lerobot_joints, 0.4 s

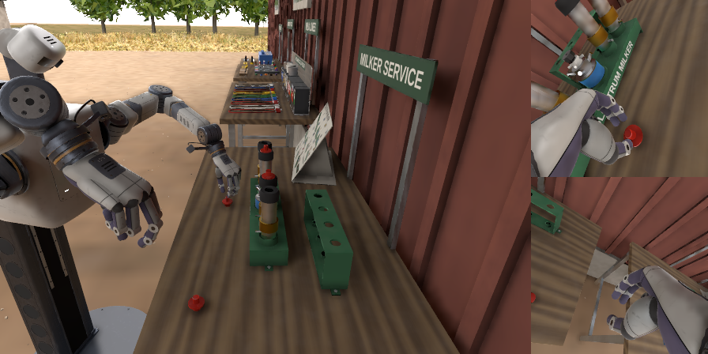R joints 127 67 -97 112 -92 85 -135, 503 -305 334, -1 -1 -100, 100 0 -1, 24, tips 15 27 124, 24 66 125, 6 67 125, -10 40 66, -21 39 59. L joints 51 95 -67 126 82 -38 2, 422 351 61, 0 -1 -100, -86 51 -1, 29, tips 15 -25 124, 24 -68 125, 7 -69 125, -10 -40 66, -21 -39 59. Torso joints 584. Base. Camera 797 -680 641, -20 88 -43, 97 22 1
{"right_j1.pos": 127.4, "right_j2.pos": 67.2, "right_j3.pos": -96.7, "right_j4.pos": 112.4, "right_j5.pos": -92.0, "right_j6.pos": 84.7, "right_j7.pos": -135.2, "right_grip.pos": 25, "right_thumb_x.pos": 14.9, "right_thumb_y.pos": 27.1, "right_thumb_z.pos": 124.5, "right_index_x.pos": 24.1, "right_index_y.pos": 66.3, "right_index_z.pos": 125.0, "right_middle_x.pos": 6.2, "right_middle_y.pos": 66.6, "right_middle_z.pos": 124.9, "right_ring_x.pos": -9.5, "right_ring_y.pos": 40.4, "right_ring_z.pos": 65.8, "right_little_x.pos": -21.1, "right_little_y.pos": 39.1, "right_little_z.pos": 59.3, "left_j1.pos": 51.0, "left_j2.pos": 95.0, "left_j3.pos": -66.6, "left_j4.pos": 125.5, "left_j5.pos": 82.2, "left_j6.pos": -38.3, "left_j7.pos": 2.3, "left_grip.pos": 30, "left_thumb_x.pos": 14.9, "left_thumb_y.pos": -24.6, "left_thumb_z.pos": 124.4, "left_index_x.pos": 24.1, "left_index_y.pos": -68.2, "left_index_z.pos": 125.0, "left_middle_x.pos": 6.6, "left_middle_y.pos": -68.7, "left_middle_z.pos": 125.4, "left_ring_x.pos": -9.7, "left_ring_y.pos": -40.1, "left_ring_z.pos": 65.6, "left_little_x.pos": -21.3, "left_little_y.pos": -39.3, "left_little_z.pos": 59.3, "t1.pos": 583.6, "forward.pos": 0.0, "left.pos": 0.0, "turn_left.pos": 0.0}

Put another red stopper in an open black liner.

{"right_j1.pos": 127.4, "right_j2.pos": 67.2, "right_j3.pos": -96.7, "right_j4.pos": 112.4, "right_j5.pos": -92.0, "right_j6.pos": 84.7, "right_j7.pos": -135.2, "right_grip.pos": 25, "right_thumb_x.pos": 14.4, "right_thumb_y.pos": 26.7, "right_thumb_z.pos": 124.5, "right_index_x.pos": 24.1, "right_index_y.pos": 67.3, "right_index_z.pos": 125.8, "right_middle_x.pos": 6.2, "right_middle_y.pos": 66.7, "right_middle_z.pos": 124.8, "right_ring_x.pos": -9.6, "right_ring_y.pos": 40.4, "right_ring_z.pos": 65.9, "right_little_x.pos": -20.9, "right_little_y.pos": 39.1, "right_little_z.pos": 59.4, "left_j1.pos": 48.7, "left_j2.pos": 93.6, "left_j3.pos": -68.5, "left_j4.pos": 124.3, "left_j5.pos": 78.5, "left_j6.pos": -35.1, "left_j7.pos": 3.4, "left_grip.pos": 30, "left_thumb_x.pos": 15.1, "left_thumb_y.pos": -24.5, "left_thumb_z.pos": 124.3, "left_index_x.pos": 24.1, "left_index_y.pos": -68.2, "left_index_z.pos": 125.0, "left_middle_x.pos": 6.5, "left_middle_y.pos": -68.8, "left_middle_z.pos": 125.3, "left_ring_x.pos": -9.7, "left_ring_y.pos": -40.1, "left_ring_z.pos": 65.3, "left_little_x.pos": -20.7, "left_little_y.pos": -39.0, "left_little_z.pos": 59.5, "t1.pos": 583.7, "forward.pos": 0.0, "left.pos": 0.0, "turn_left.pos": 0.0}
